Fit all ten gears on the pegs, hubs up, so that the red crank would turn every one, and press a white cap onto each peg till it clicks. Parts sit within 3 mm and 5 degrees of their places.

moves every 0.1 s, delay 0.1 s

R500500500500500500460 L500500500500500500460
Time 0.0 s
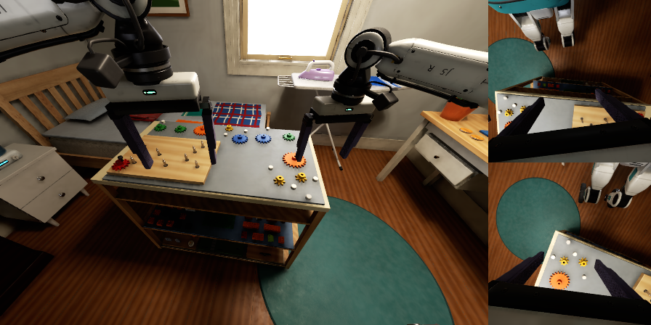C543 R559580341500600500400500492128e611523288 L467562318500600500400500492128e402509283

R499500500500502500460 L499500500500498500460
R498500500501504500460 L498501501501496500460
R497501501502508500460 L496502502502492500460
R495501501502513500460 L494504503502487500460
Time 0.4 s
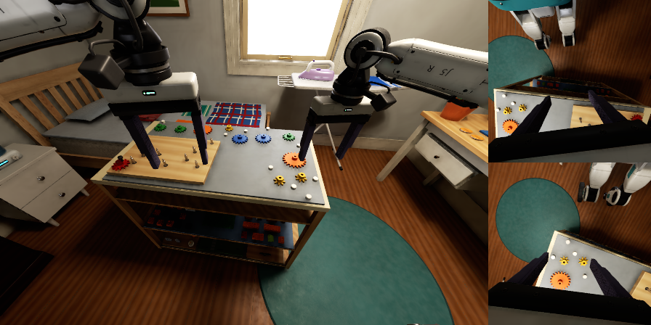C543 R558580341500600501400500496094e610523288 L466562318500600501401500487088e401509282

R492501501503519501460 L491505505503481500460
R489501502504525502474 L487506506504475499478
R487501502505531503500 L485507507506469498500
R484502503506536504500 L483509509507464498500
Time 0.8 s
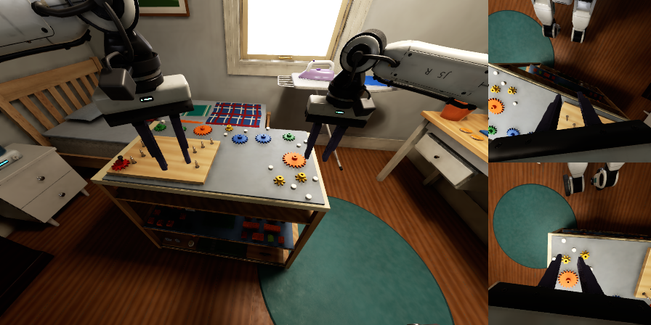C543 R554581342499600506404498529039e610523288 L461564320500600506410503456040e398510280

R483502503507540505500 L481511510507460497500e484500487
R482502503507543507500 L479511511508457495500e484500486
R481502503507544509500 L478511511509456493500e483503485
R481502504507545510500e495496503 L478511511509455492500
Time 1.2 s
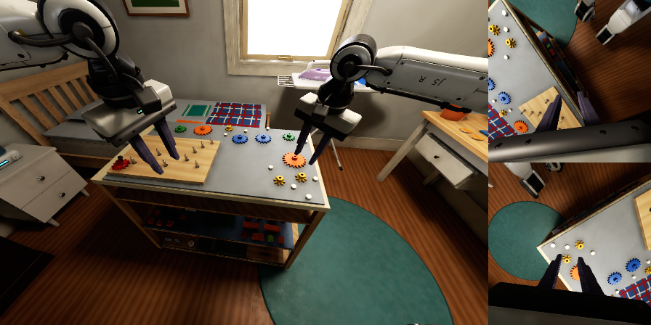C543 R547582343499598517439485578039e609522289 L453569325498598518453515413040e391510275

R481502504507545511500e493495504 L478511511508455490500
R480502503506544513500 L478511511509456489500
R480502503506544515500 L478511511509457488500
R481501503507544515500 L478511511509457487500
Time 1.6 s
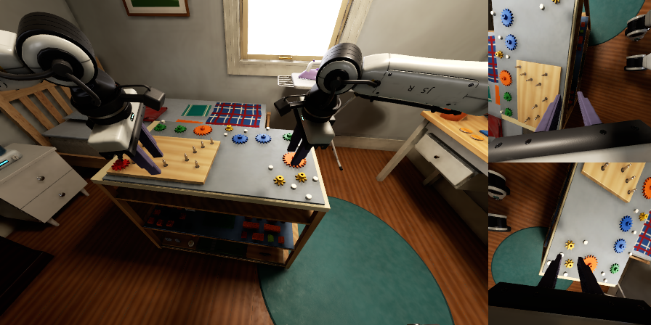C543 R538582345498596529505471596039e607521290 L443574330498596529521529407040e384513269

R481502503506543516500 L478511511509457485500
R481502503506542518500 L478511510510457484500
R482502503506540519500e492502506 L479511510510459484500e488510485
R483501503506538519500e492501506 L481510510509462483500e489509485
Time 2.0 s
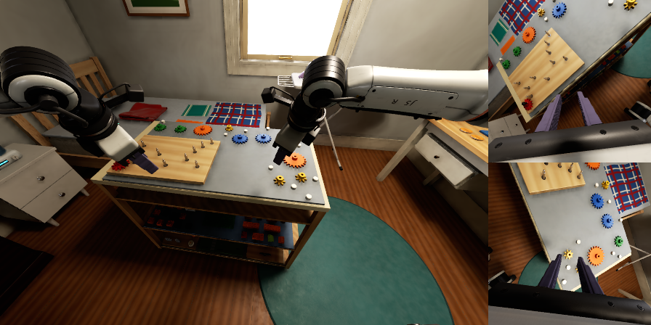C543 R531583347497592539561471573039e603522293 L435578334497592539573529438040e377519263

R485501503505534518500 L483508509508467484500
R487501502504529516500 L484508507507472486500
R489501501503523513500 L488506506506477488500
R491501501502518511500 L491504505505482490500
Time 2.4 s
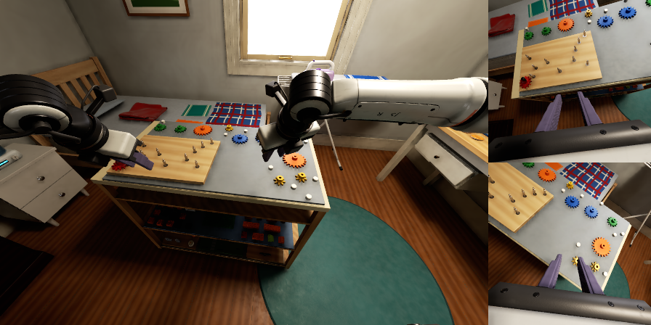C543 R523584348496587549596490526039e599524296 L426583339496587549599510490040e373523257

R494500501502513508500 L493503504503487493500
R496500501501508505500 L495502502502492496500
L498501501501496498500
R500500500500501501500
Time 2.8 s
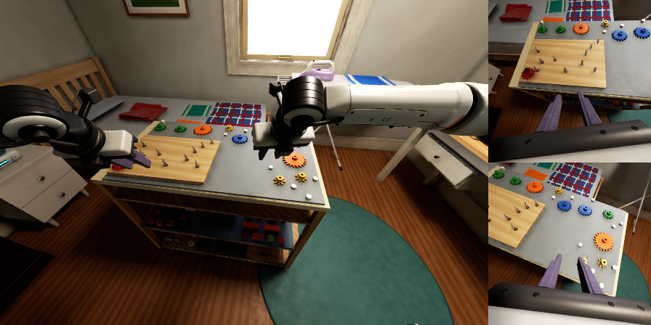C543 R521584348496585552600500509039e597525297 L424584340496585552600500508040e371525255

hold
hold
hold
R500503500 L499503500
R500510500e499507500 L500509500e500508499
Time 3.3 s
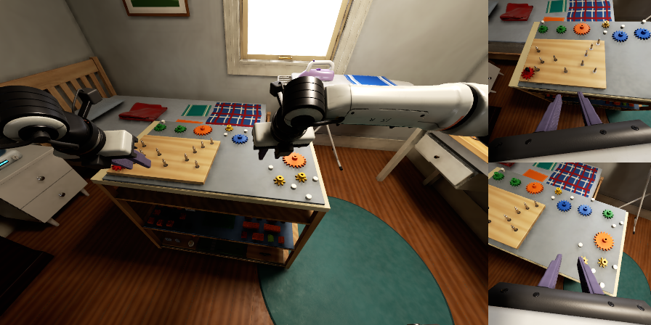C543 R521584348495585552600500508039e597525297 L424584340496585552600500509040e371526255

R500517500e499515500 L500516500e500515499
R500517501e500518500 L500518500e500518499
R500512501e500514500 L500513500e500514499
R500505500
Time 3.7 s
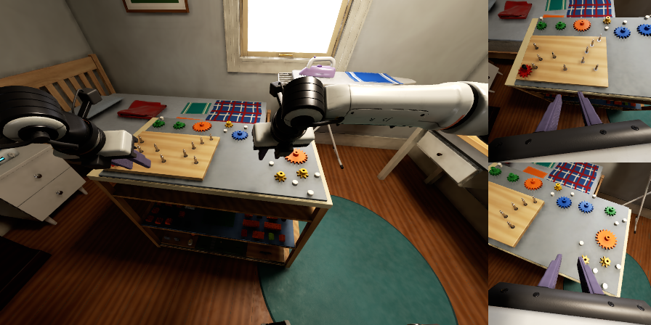C543 R521584348496585552600500508039e597524297 L424584340496585552600500508040e371524255

hold
hold
hold
hold
B500500501
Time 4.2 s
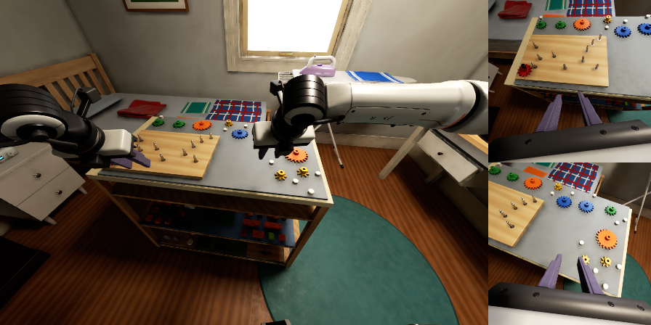C543 R521583348495585552600500508039e597524297 L424583340495585552600500508040e371525255

B500500506
B500500516
B500500527
R499500500 L499500500 B500500537
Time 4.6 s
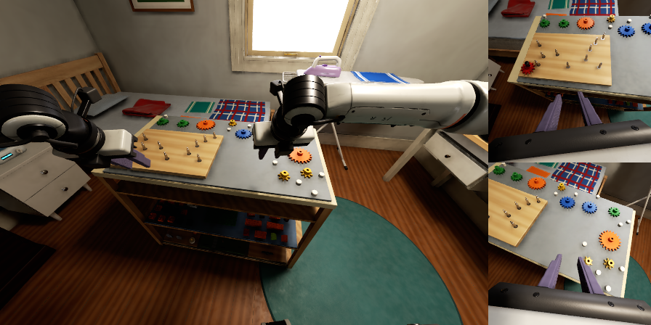C543 R521583348495585552600500508039e598524296 L424583340495585552600500508040e371525256

L499500500 B500500546
R499500500 L499500499 B500500554
L499500499 B500500562
R499500500 B500500568
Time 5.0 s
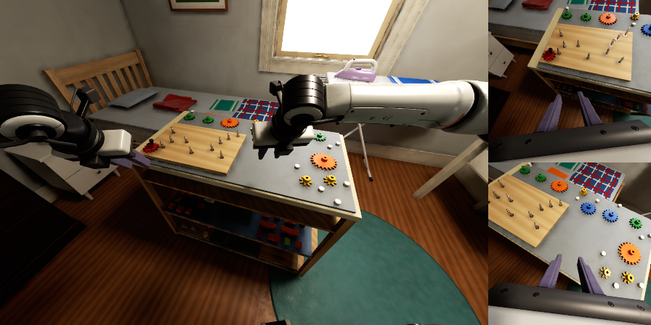C543 R521583348495585552600500508039e599524295 L423583340495585552600500509040e372525258

B500500572
B500500575
L499500500 B500500578
B500500578
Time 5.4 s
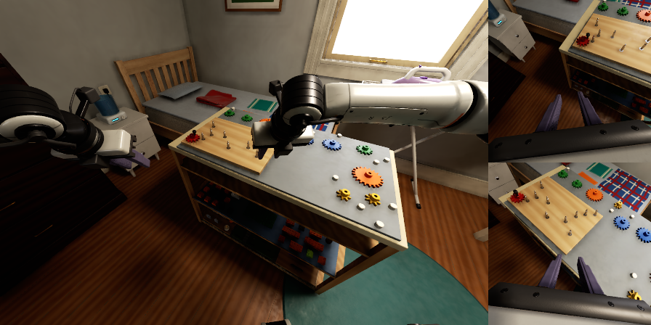C543 R520583348496585552600500508039e599524295 L423583340496585552600500508040e372525258

R499500499 B500500577
B500500574
R500500500 B500500570
B500500564
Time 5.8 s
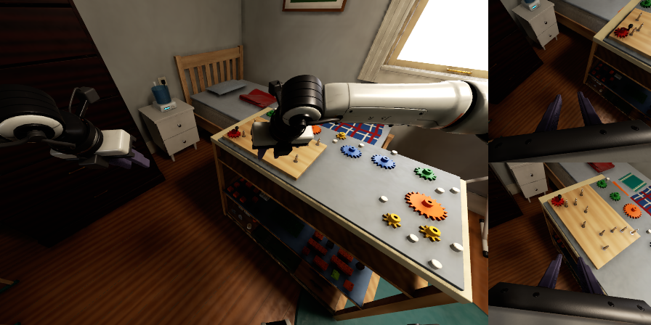C543 R520584348496585552600500508039e599524295 L423583340496585552600500508040e372525258

R501500500 L501500500 B500500558
B500500550
B500500541
B500500531
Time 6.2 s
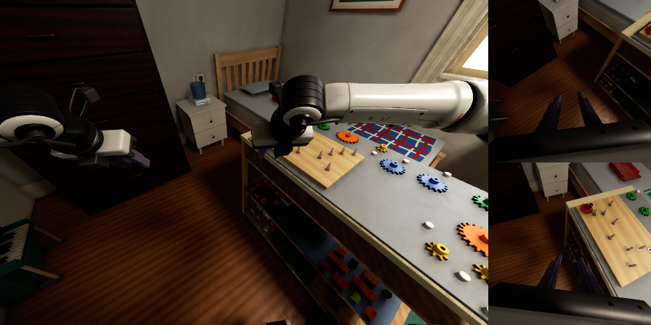C543 R521584348496585552600500508039e598524296 L423583340496585552600500508040e371525256

R501500500 L501500500 B500500521
L501500501 B500500511
R502500500 L502500501 B503500503
R501500500 B511500500
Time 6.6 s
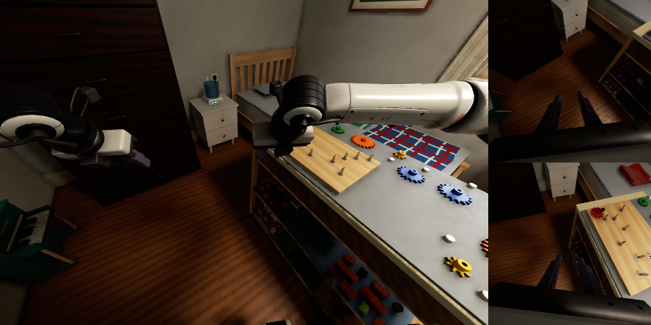C543 R521583348496585552600500508039e597524297 L424583340496585552600500508040e371525255

L500501501 B522500499
L499502502500500500500 B533500500
B543500500
B551500500
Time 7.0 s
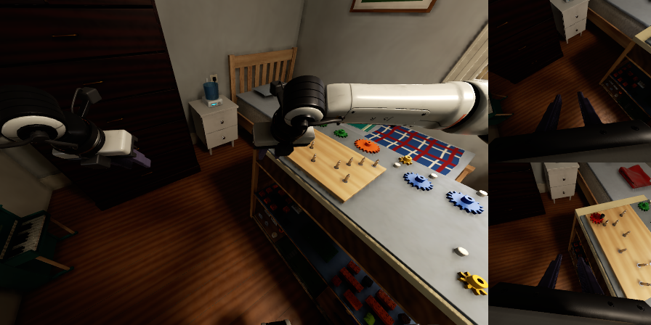C543 R521583348495585552600500508039e598525295 L424583340496585552600500508040e371525253

B557500500
B561500501
L500500500 B564500501
B565500500
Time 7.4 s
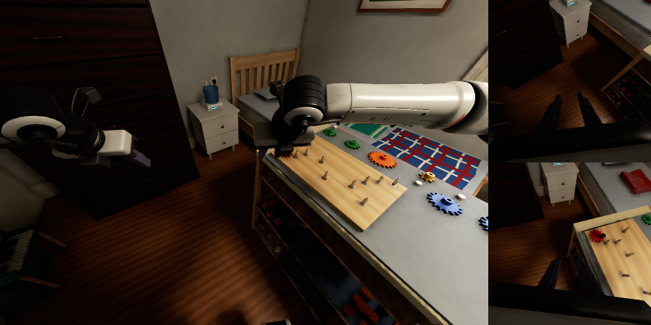C543 R521583348495585552600500508039e598525294 L424584340496585552600500508040e371525251

B565500500
B562500500
B557500500
B551500500
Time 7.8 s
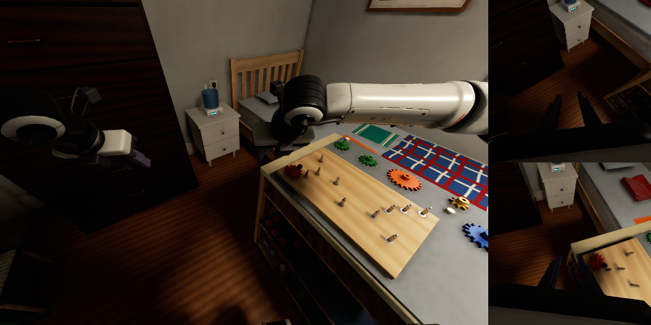C543 R521584348495585552600500508039e598524294 L424584340496585552600500508040e371525251

B543500500
B534500500
B523500500
B513500500
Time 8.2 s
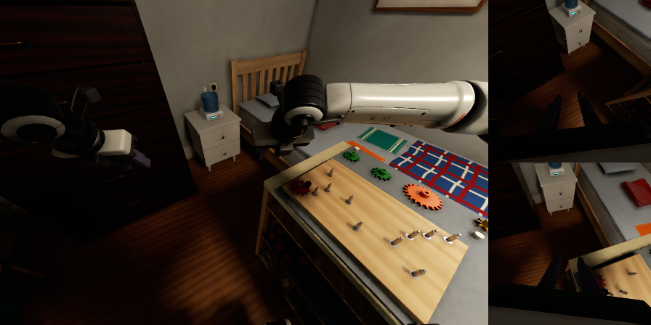C543 R521584348495586552600500508039e597524297 L424584340496585552600500508040e371525254

B504500498
B500500492
B501500483
B503500473
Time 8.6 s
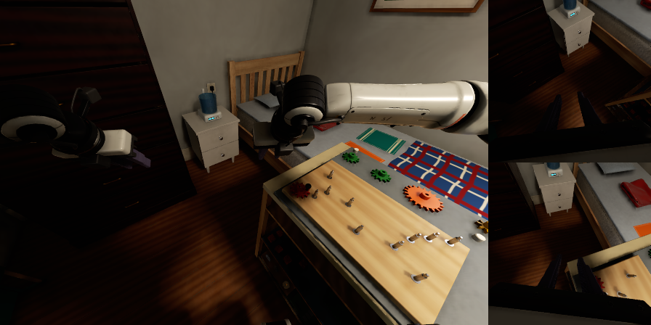C543 R521583348495585552600500508039e597525298 L424583340496585552600500508040e371525254

R501501501 L501501502 B504500464
L501500501 B505500456
R501500500 B506500448
R501500500 B507500441
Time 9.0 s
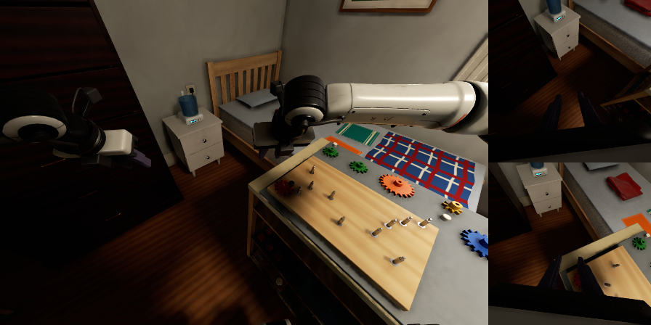C543 R521583348495585552600500508039e598525297 L424584340496585552600500508040e371525255

B507499435
L501500500 B507499430
B507500425
B508500422
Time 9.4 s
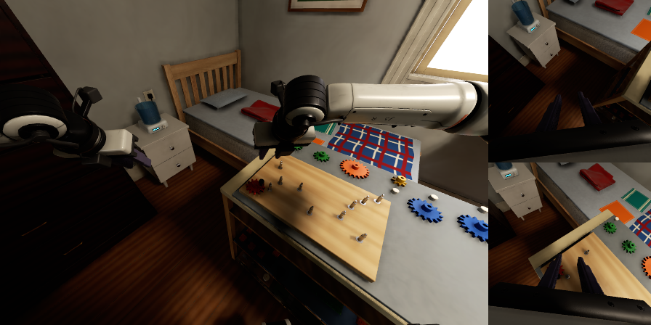C543 R521583348495585552600500508039e595525299 L424583340496585552600500508040e370525251

R500500500 L500500500 B508499421
B508499421
B508499421
B508500422
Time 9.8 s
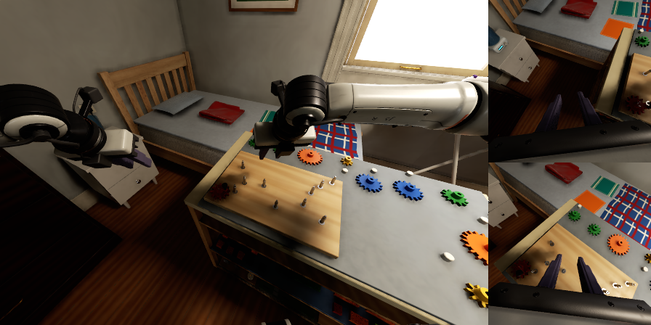C543 R521583348495585552600500508039e595525299 L424583340495585552600500508040e370525251

B508500425
B507500430
B507499435
B506499440
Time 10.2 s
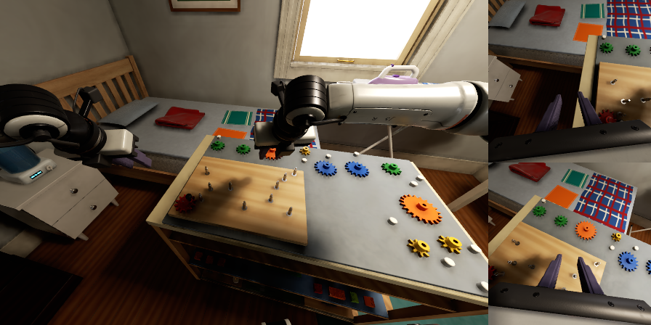C543 R521583348495585552600500509039e598525297 L424584340495585552600500509040e371525255

B505500447
L499500500 B504500455
B504500464
R499500500 L499500499 B503500473
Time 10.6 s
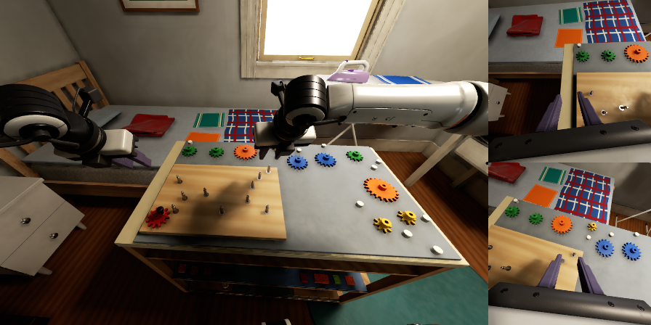C543 R521583348495585552600500509039e597525298 L424583341495585552600500509040e371525253

B502500482
B501500491
R499500500 L499500500
L499500500
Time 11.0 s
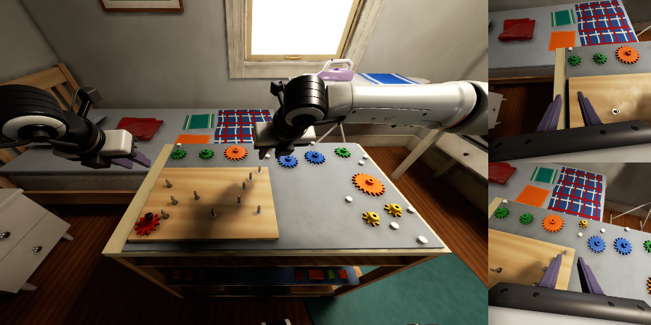C543 R521583348495585552600500509039e598525297 L424583340495585552600500509040e371525255

hold
hold
R505502499500499500500 L501503505500501500500
R510503497500498500500 L501507512500502500500
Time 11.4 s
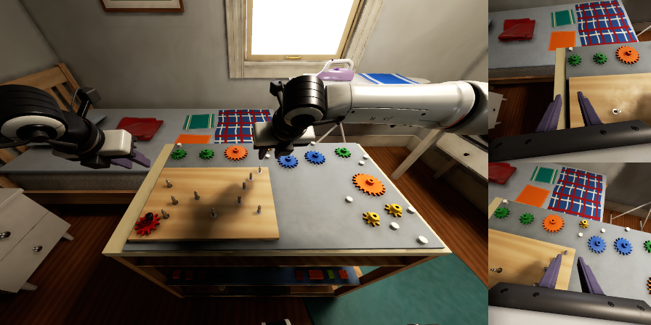C543 R521584348495585552600500509039e597525297 L424584340496585552600500508040e371525255

R519505495500496500500 L502510522501503500500
R529507493499494500500 L503512532502505500500
R539508490499493500500 L504514538502507500500
R545509488499491500500 L504516541502507500500
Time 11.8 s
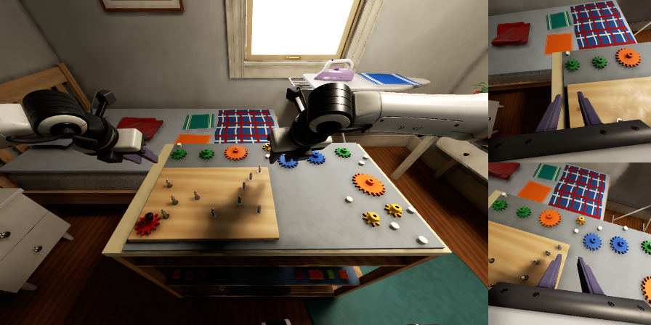C543 R529586346492586551599500514039e607527292 L425588350498585553600500504040e374526260

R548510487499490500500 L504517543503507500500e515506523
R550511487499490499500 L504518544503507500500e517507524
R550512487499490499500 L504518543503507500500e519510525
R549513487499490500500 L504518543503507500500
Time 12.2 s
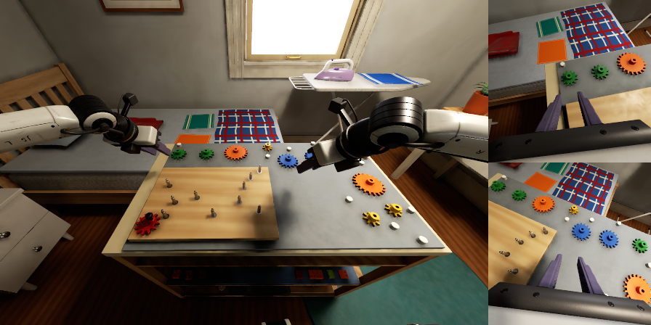C543 R553590339485586548595500530039e626532271 L427596370505583555600500491040e381529270

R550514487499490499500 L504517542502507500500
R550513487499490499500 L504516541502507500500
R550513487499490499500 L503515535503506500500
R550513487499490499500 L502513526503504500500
